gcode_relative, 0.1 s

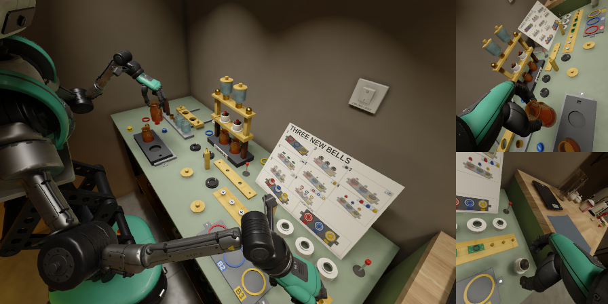R 405 -719 926, -1 1 -100, 64 -76 -1, 60, tips 15 10 124, 24 85 125, 6 84 125, -10 40 66, -22 39 59. L 432 142 1005, 0 -1 -100, -75 66 -1, 34, tips 15 -21 124, 23 -70 126, 6 -71 125, -10 -43 56, -22 -42 51. Base. Camera 172 -760 1443, 48 62 -62, 81 -59 4

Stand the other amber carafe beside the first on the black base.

T1 G91 G1 X-1.1 Y-10.6 Z-17.8 A-0.1 B0.4 C-2.0 S59.5
T2 G91 G1 X-10.1 Y-6.3 Z-19.6 A0.4 B0.0 C-3.1 S19.7
